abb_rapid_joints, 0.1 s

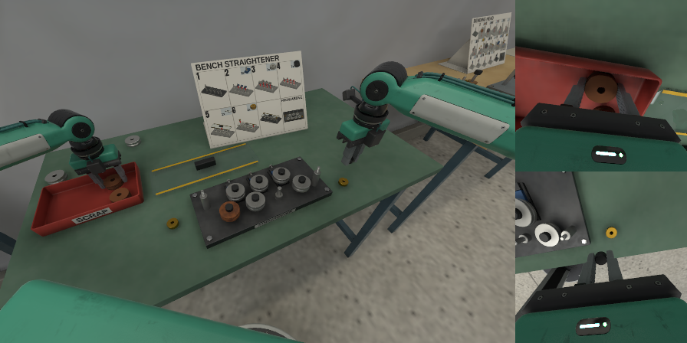R joints 92 36 -86 98 92 -95 25, 601 -153 134, 0 0 -100, 59 -81 0, 20. L joints 85 85 -95 102 88 -81 54, 481 558 18, -1 0 -100, 60 -80 0, 53. Torso joints 585. Camera 133 16 527, 68 13 -72, 19 -98 0
T_ROB_R: MoveAbsJ [92.2,36.1,-85.8,97.8,92.2,-94.8,25.5], vmax, fine, tool0;
T_ROB_R: g_MoveTo 19.7;
T_ROB_L: MoveAbsJ [85.2,85.0,-94.7,102.0,87.8,-80.9,53.8], vmax, fine, tool0;
T_ROB_L: g_MoveTo 53.1;
Set_torso [584.8];

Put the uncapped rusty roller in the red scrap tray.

T_ROB_R: MoveAbsJ [92.2,36.0,-85.8,97.7,92.3,-94.8,25.4], vmax, fine, tool0;
T_ROB_R: g_MoveTo 7.8;
T_ROB_L: MoveAbsJ [84.9,85.1,-94.9,102.2,87.5,-80.0,53.9], vmax, fine, tool0;
T_ROB_L: g_MoveTo 67.1;
